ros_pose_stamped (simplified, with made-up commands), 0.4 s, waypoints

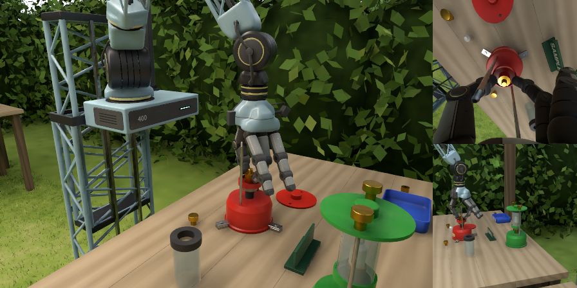R 564 -74 140, 0 1 -100, 85 -53 -1, 31, tips 0 -29 176, 30 113 166, 0 25 178, -30 121 160. Camera 876 -686 426, -53 79 -31, 83 56 0
pose: {position: {x: 0.5645, y: -0.0736, z: 0.1395}, orientation: {x: -0.874, y: -0.486, z: -0.001, w: 0.004}}
gripper: {position: 0.0312}
thumb: {thumb_x: 0.0000, thumb_y: -0.0290, thumb_z: 0.1758}
index: {index_x: 0.0303, index_y: 0.1135, index_z: 0.1664}
middle: {middle_x: 0.0000, middle_y: 0.0254, middle_z: 0.1782}
ring: {ring_x: -0.0303, ring_y: 0.1214, ring_z: 0.1597}

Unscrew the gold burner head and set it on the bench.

pose: {position: {x: 0.5638, y: -0.0731, z: 0.1396}, orientation: {x: -0.948, y: -0.319, z: 0.002, w: 0.004}}
gripper: {position: 0.0090}
thumb: {thumb_x: 0.0000, thumb_y: -0.0224, thumb_z: 0.1760}
index: {index_x: 0.0303, index_y: 0.1252, index_z: 0.1571}
middle: {middle_x: 0.0000, middle_y: 0.0211, middle_z: 0.1783}
ring: {ring_x: -0.0303, ring_y: 0.1250, ring_z: 0.1573}
